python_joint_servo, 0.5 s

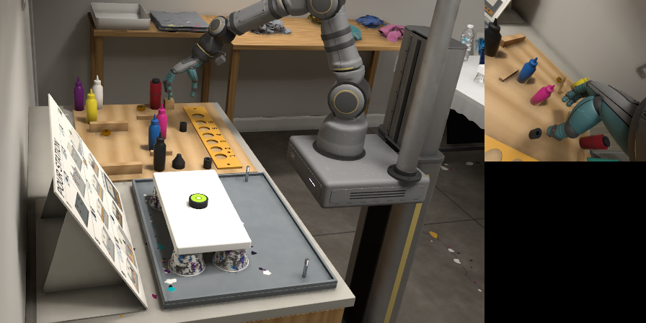R joints 33 16 -5 106 41 32 -63, 473 -233 136, 1 0 -100, 100 -9 1, 51, tips 13 7 105, 17 71 105, 4 71 105. Torso joints 556. Base. Camera 769 1343 741, -27 -85 -45, -96 26 10
arm.servo_j([0.581, 0.281, -0.086, 1.849, 0.720, 0.555, -1.098])
arm.gripper.move(0.051)
arm.move_thumb(0.013, 0.007, 0.105)
arm.move_index(0.017, 0.071, 0.105)
arm.move_middle(0.004, 0.071, 0.105)
torso.move(0.556)
base.move(0.000, 0.000, 0.000)

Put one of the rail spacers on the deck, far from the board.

arm.servo_j([0.703, 0.402, -0.003, 1.910, 0.935, 0.425, -1.376])
arm.gripper.move(0.052)
arm.move_thumb(0.013, 0.006, 0.105)
arm.move_middle(0.004, 0.071, 0.106)
